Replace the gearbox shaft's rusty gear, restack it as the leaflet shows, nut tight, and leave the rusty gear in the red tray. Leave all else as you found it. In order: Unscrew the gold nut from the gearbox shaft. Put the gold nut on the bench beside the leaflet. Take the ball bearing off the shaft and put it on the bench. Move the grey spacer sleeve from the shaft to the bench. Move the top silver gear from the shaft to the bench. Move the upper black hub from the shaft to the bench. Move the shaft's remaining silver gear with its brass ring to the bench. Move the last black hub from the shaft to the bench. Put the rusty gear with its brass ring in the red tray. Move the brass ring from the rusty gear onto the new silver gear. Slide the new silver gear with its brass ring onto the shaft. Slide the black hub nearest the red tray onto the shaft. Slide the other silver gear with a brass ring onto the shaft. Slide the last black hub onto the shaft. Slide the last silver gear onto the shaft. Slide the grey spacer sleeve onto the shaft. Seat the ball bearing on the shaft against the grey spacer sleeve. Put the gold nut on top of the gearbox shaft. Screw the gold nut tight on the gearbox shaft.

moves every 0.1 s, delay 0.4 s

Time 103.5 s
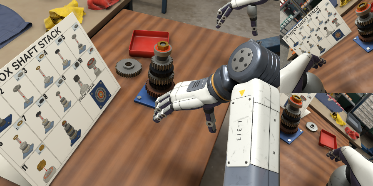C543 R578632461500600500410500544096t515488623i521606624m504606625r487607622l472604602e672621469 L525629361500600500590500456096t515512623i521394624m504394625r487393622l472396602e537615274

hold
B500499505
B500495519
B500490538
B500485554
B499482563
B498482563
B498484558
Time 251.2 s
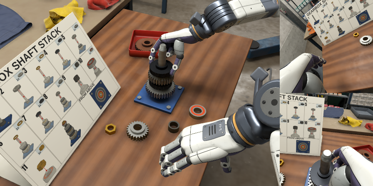C543 R517646430468587462424500565043t516508625i516588626m506545562r490543556l478542551e624616474 L526629332500600500599500483096t515512623i521394624m504394625r487393622l472396602e562615252

Rt500496500i500504500
Rt500487499i500510500m500499503r500499502l500499501
Rt500488499i500511499m500499506r500496504l501498505
Rt499493500i499504500r500499505l500499503
Rt499500500i499498500m500500506r500499503l501499505
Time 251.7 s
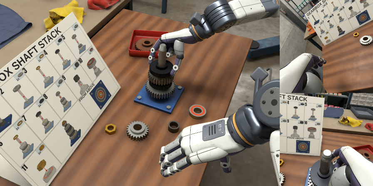C543 R517646431467587462424500565048t516505625i516591626m506545562r490543556l478542551e624616474 L526629332500600500599500483096t515512623i521394624m504394625r487393622l472396602e562615252

Rm500500506r500500502l501499504
Rr500500502
Rm500500503r500500502l500500502
Rr500500502
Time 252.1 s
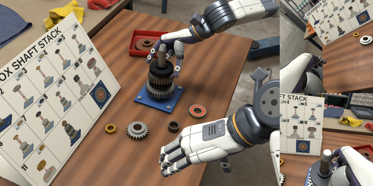C543 R517647430468587462424500565062t515495624i515599626m506544569r490541561l478540555e624616474 L526629332500600500599500483096t515512623i521394624m504394625r487393622l472396602e562615252

Rr500500502l500500501
Rr500500502
Rr500500502
R499500500
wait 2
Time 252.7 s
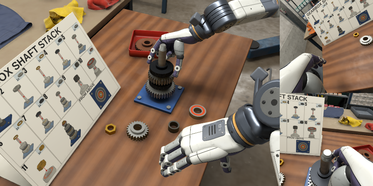C543 R517647430468587462424500565059t515496624i515597626m506544574r490541565l478539559e624616474 L526629332500600500599500483096t515512623i521394624m504394625r487393622l472396602e562615252

hold
R500490500
R501477501501500499500
R502463502503499498500
R504458500505499496500e489478498
R500460492507499495500
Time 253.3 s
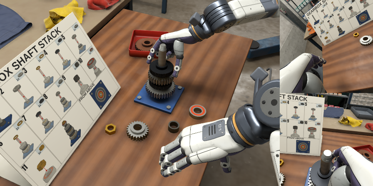C543 R517644431468587462424500565059t515496624i515597626m506544574r490541566l478539559e623616473 L526629332500600500599500483096t515512623i521394624m504394625r487393622l472396602e562615252

R493469480507499495500
R485484466507498494500
R479499456508498494500
R476512451509498493500
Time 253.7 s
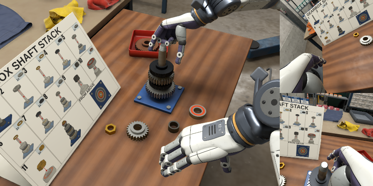C543 R518631430472590467424500565059t515496624i515597626m506544574r490541566l478539559e619608473 L526629332500600500599500483096t515512623i521394624m504394625r487393622l472396602e562615252

R475521452509498493500
R476530455509498494500
R477536458509498494500
R480541462509499494500
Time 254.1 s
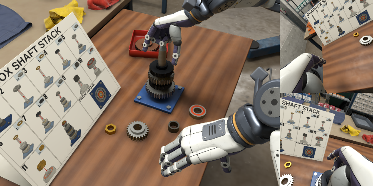C543 R511629415480595476422500563059t515496624i515597626m506544574r490541566l478539559e602605462 L526629332500600500599500483096t515512623i521394624m504394625r487393622l472396602e562615252

R482544467508499493500
R486548474508498494500
R490548480508498494500
R494541489507499496500
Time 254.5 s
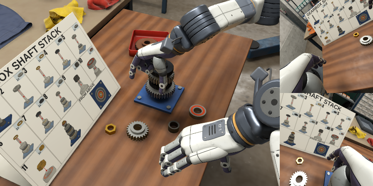C543 R502642399490599488421500561059t515496624i515597626m506544574r490541566l478539559e588607446 L526629332500600500599500483096t515512623i521394624m504394625r487393622l472396602e562615252

R497530494505499497500
R499516499
R500505499
R500500500
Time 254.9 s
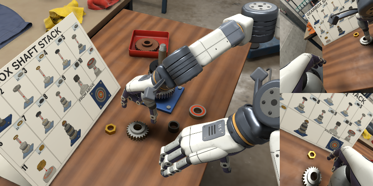C543 R497662391499600499419500559059t515496624i515597626m506544574r490541566l478539559e581613433 L526629332500600500599500483096t515512623i521394624m504394625r487393622l472396602e562615252

hold
hold
Ri501501500m500500501
R500500500t500498501i503503500m499500512
Rt500495500i506506499m498509532
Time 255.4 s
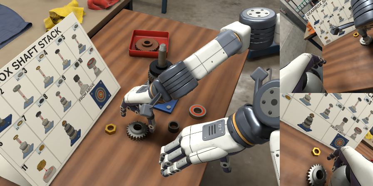C543 R497664391500600500419500558059t515496624i515597626m506544574r490541566l478539559e581614431 L526629332500600500599500483096t515512623i521394624m504394625r487393622l472396602e562615252

Rt500493499i507507499m499537546
Rt500494498i506505499m501559536
Rt500496499m502545517
Rm502527502
Rm500511500
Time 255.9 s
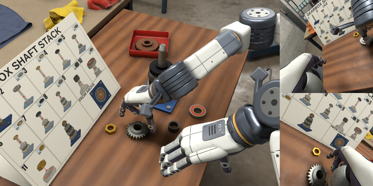C543 R497664391500600500419500559072t515492624i521603625m504554608r490541566l478539559e581614431 L526629332500600500599500483096t515512623i521394624m504394625r487393622l472396602e562615252

hold
Rm500503500
R500502500t500509502i500491501m500490500
R500508500t500512502i500488501m500488500
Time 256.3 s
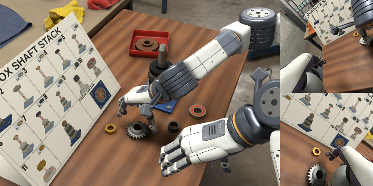C543 R497664391500600500419500559096t515488623i524606624m506604625r490541566l478539559e581614431 L526629332500600500599500483096t515512623i521394624m504394625r487393622l472396602e562615252

R500515500t500508501i500494500m500489500
R500519500t500504500i500496500m500496500
R500519500t500503500m500498500
R500516500t500504501i500497501m500498500
R500511500t500501500i500499500m500499500
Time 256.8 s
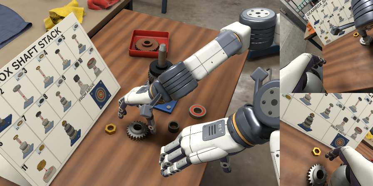C543 R497667391500600500419500559082t515498625i524595625m506595626r490541566l478539559e581615431 L526629332500600500599500483096t515512623i521394624m504394625r487393622l472396602e562615252

Rt500506500i500497500m500497499
Rt500517500i499492500m500492499r500500497l500500498
Rt500499500i500500499m500498500r500500501l501500500
Rt500505499i500490499m500489500r500500501
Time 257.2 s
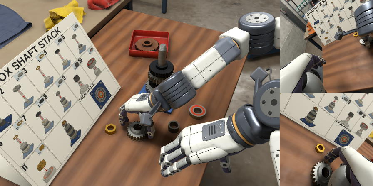C543 R497673390500600500419500558077t515501625i524593626m506592626r490541566l478539559e581618430 L526629332500600500599500483096t515512623i521394624m504394625r487393622l472396602e562615252

R500500501t500493499i500490500m500489501l500500501
Rt500494499i500489500m500490500
Rt500505500i500501500m500500499r500500499
Rt501520499i500497499m500496498r500500497l500500497
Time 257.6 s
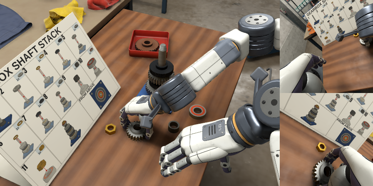C543 R497674390500600500419500558065t515508625i523588625m506588625r490540565l479539559e581618430 L526629332500600500599500483096t515512623i521394624m504394625r487393622l472396602e562615252

Rt502532497i499491499m500491497l501500497
Rt501527497i499488499m500487497r500500497
Rt501529495i499482498m500481496r500500497l501501498
Ri499482497l501501498
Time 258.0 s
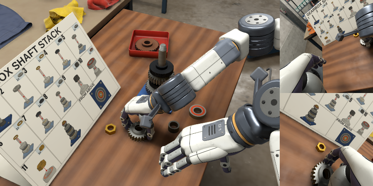C543 R497674391500600500419500558060t515505625i524580625m506580625r490541565l478539559e581618431 L526629332500600500599500483096t515512623i521394624m504394625r487393622l472396602e562615252

Rt502530495r500500497l500500498
Ri498485498m499483496l500500498
R500497499m499484496r500501497l500500498
R500490500
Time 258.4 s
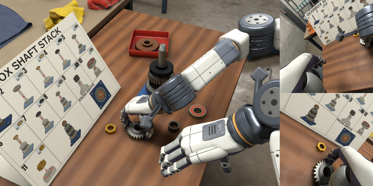C543 R497674391500600500419500559056t515509625i524580625m506580625r490540561l479540556e581618431 L526629332500600500599500483096t515512623i521394624m504394625r487393622l472396602e562615252

R500479500r499501498l500501498
R500466501500498500500e500486506
R502455503500496500500e501484509
R503447507500495500500r500501499l500501499e503480513
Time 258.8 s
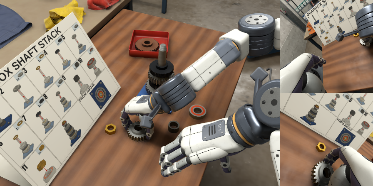C543 R497674391500600500419500559056t515508625i524579626m505579625r490541558l479540553e581618431 L526629332500600500599500483096t515512623i521394624m504394625r487393622l472396602e562615252

R505444512500494500500e506476518
R508445517500493500500e508475521
R511449522500493499500e512475525
R512451526499494500500
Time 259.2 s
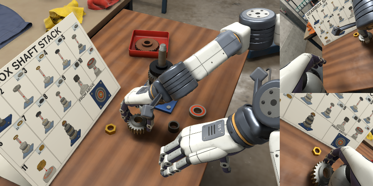C543 R498660391500600500417500556056t515508625i524579626m505579625r490541557l478541552e582612434 L526629332500600500599500483096t515512623i521394624m504394625r487393622l472396602e562615252

R514453531500494500500
R516457534500493500500
R518461539500493499500
R519466542500494500500
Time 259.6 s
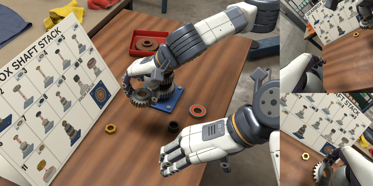C543 R501638400500600500412500547056t515508625i524579626m505579625r490542556l478542551e586602443 L526630332500600500599500483096t515512623i521394624m504394625r487393622l472396602e562615252

R520472543500494500500
R520481542500494500500
R517491536500495499500
R512502526500496500500
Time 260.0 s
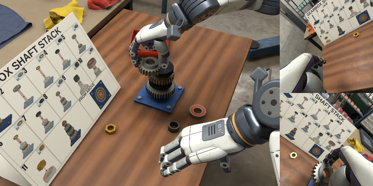C543 R507624412500600500408500540056t515508625i524579626m505579625r490542556l478542551e595596455 L526629332500600500599500483096t515512623i521394624m504394625r487393622l472396602e562615252

R506508513
R503507505500499500500
hold
hold
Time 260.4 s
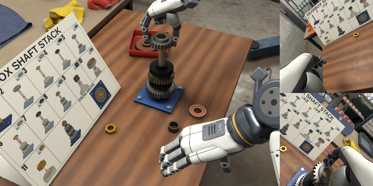C543 R515618428500600500406500533056t515508625i524579626m505579625r490542556l478542551e605596464 L526629332500600500599500483096t515512623i521394624m504394625r487393622l472396602e562615252

hold
hold
R499503500t501532494m501485496r500501499
R498509500
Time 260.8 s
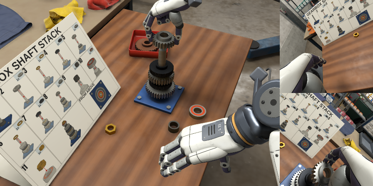C543 R516621430500600500405500532056t515508625i524579626m505579625r490542556l478542551e607597465 L526629332500600500599500483096t515512623i521394624m504394625r487393622l472396602e562615252

R498513500
R499513500
R500513500
R501515500
R501520500
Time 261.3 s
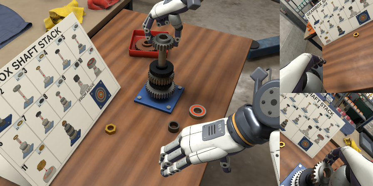C543 R515624430500600500405500532056t515508624i524579626m506579625r490543556l478542551e607598465 L526629332500600500599500483096t515512623i521394624m504394625r487393622l472396602e562615252

R500524500
R500523500
R500518500
R500514500
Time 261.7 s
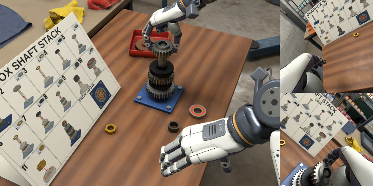C543 R515632430500600500405500532056t514508624i524579626m507579625r490543556l478542551e607601466 L526629332500600500599500483096t515512623i521394624m504394625r487393622l472396602e562615252

R500509500
R500505500
Rt503532495i498485497
hold
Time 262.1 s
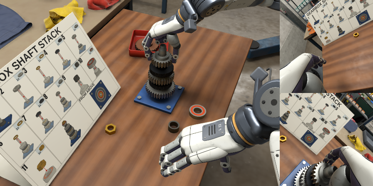C543 R515639430500600500405500532056t514508624i524579626m507579625r490543556l478542551e608604467 L526629332500600500599500483096t515512623i521394624m504394625r487393622l472396602e562615252

hold
R500501500t501516499i499493499m500492498
Rt499500500i500500501m500500501
Rt500498500i500502500m500502500
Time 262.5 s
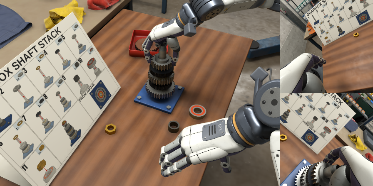C543 R515640430500600500405500532056t515508624i524579625m507579625r490543556l478542551e609605467 L526629332500600500599500483096t515512623i521394624m504394625r487393622l472396602e562615252

Rt500497500i500504500m500504500
Rt500492499i500512499m500512499r500499502l500499501
Rt500491500i500513500m500512500r500498506l501497503
Rt500497500i500508500r500499504l500499504
Rm500503500r500497504l500499503
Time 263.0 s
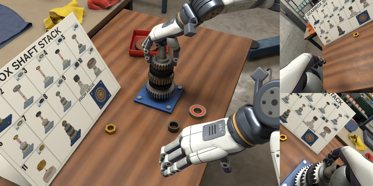C543 R515640430500600500405500532062t515505624i524581626m507581626r490543556l478542551e609605467 L526629332500600500599500483096t515512623i521394624m504394625r487393622l472396602e562615252

Rt501503500r500499505l500501504
Rl501499504
Rt500501500r500501503l501499504
Rr500500502
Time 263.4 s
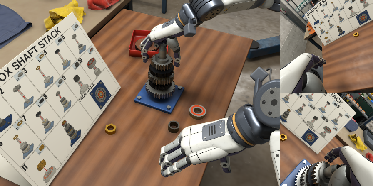C543 R515640430500600500405500532079t515499624i524593626m507593625r490540561l478540555e609605467 L526629332500600500599500483096t515512623i521394624m504394625r487393622l472396602e562615252

hold
R500498500t500507500i500495500m500494500
R500490500t500513500i500489500m500488500
R500479499500499500500t500512500i500489500m500488500
R501470493500498500500t500499500i500490500m500490500
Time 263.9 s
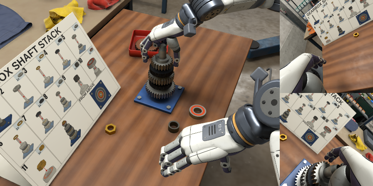C543 R515640430500600500405500532077t515501624i524592626m507593625r490540566l479539559e609605467 L526629332500600500599500483096t515512623i521394624m504394625r487393622l472396602e562615252

R503469486500497500500t500508500i500498500m500497500r500500499
R507478474500495500500t501510499i500498499m500497499r500501498l500501498
R511492465500495500500t500503500i500498500m500498500r500501500l500501500
R512508457500494500500t500501500i500498500r500500501l500500501
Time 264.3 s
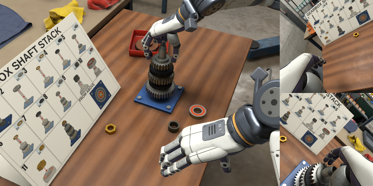C543 R515634430500600500405500531055t515510624i524580626m507580625r490540566l479539559e608602466 L526629332500600500599500483096t515512623i521394624m504394625r487393622l472396602e562615252

R512522454500494499500t500511499i500493500m500493499r500500499l500500499
R512533456500493499500t500501500i500499500m500499500r500500501l500499500
R511540460500493500500t500499500m500502500
R509545467499493500500r500500501
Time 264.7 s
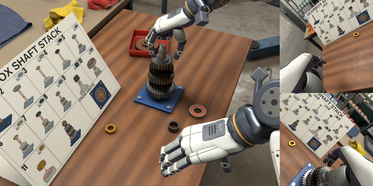C543 R519630415500600500403499523047t515515624i524578625m507577625r490540566l479539559e605601464 L526629332500600500599500483096t515512623i521394624m504394625r487393622l472396602e562615252

R508548473499494500500
R506549480500494500500
R504549485500494500500
R502541492500495500500
